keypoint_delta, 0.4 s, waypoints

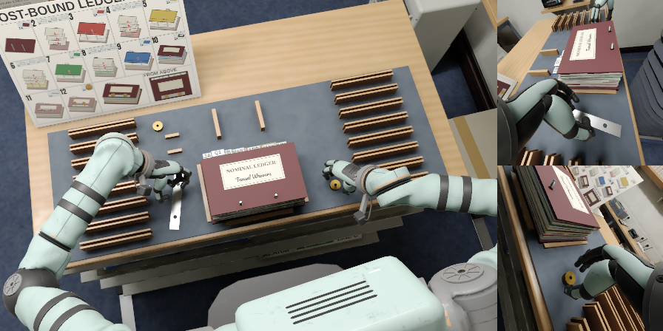R 217 1093 336, 0 100 -1, -67 0 75, 37, tips 13 15 104, 20 64 105, 5 64 105. L -157 1071 301, 12 86 -49, -69 -28 -66, 20, tips 13 -17 90, 14 -62 91, 5 -37 63. Base. Camera 1132, 1 95 33, 100 -1 0

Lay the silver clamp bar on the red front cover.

R499500500499500504505500497t500500500i500500500m500500500 L513508470455531563483517541t500500499i500500500m500500499
